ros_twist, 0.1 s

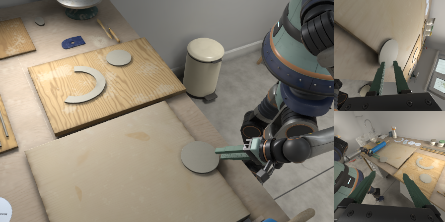R 416 -93 410, -5 85 -52, 97 -9 -24, 80. L 228 452 68, 77 -15 -62, 63 12 76, 23. Camera 278 1103 917, 14 -66 -74, -96 -27 6

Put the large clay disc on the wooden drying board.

right_twist: {linear: {x: 0.000, y: 0.000, z: 0.000}, angular: {x: 0.00, y: 0.00, z: 0.00}}
right_gripper: {position: 0.080}
left_twist: {linear: {x: -0.064, y: 0.011, z: -0.035}, angular: {x: -0.15, y: -0.66, z: -0.29}}
left_gripper: {position: 0.023}
